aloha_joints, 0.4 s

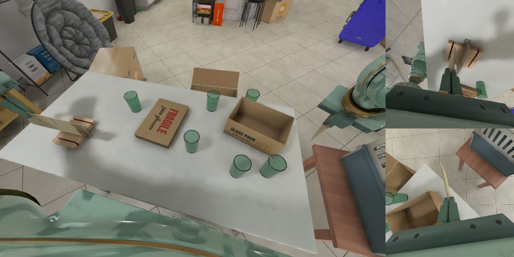R joints 87 57 -77 120 103 -121 -46, 495 -296 991, 35 -23 -91, -55 -84 0, 1. L joints 65 93 -68 66 156 -117 -77, 310 625 956, -6 -43 -90, 100 2 -8, 2. Torso joints 307. Base. Head 15 56. Camera 147 19 1331, 55 15 -82, 26 -97 0
[1.136, 1.631, -1.196, 1.149, 2.731, -2.050, -1.347, 0.01, 1.510, 0.995, -1.344, 2.095, 1.790, -2.110, -0.806, 0.01, 0.307, 0.000, 0.000, 0.000, 0.262, 0.970]

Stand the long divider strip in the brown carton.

[1.145, 1.665, -1.120, 1.568, 2.666, -1.897, -1.061, 0.00, 1.510, 0.995, -1.343, 2.095, 1.791, -2.110, -0.806, 0.00, 0.307, 0.000, 0.000, 0.000, 0.262, 0.970]
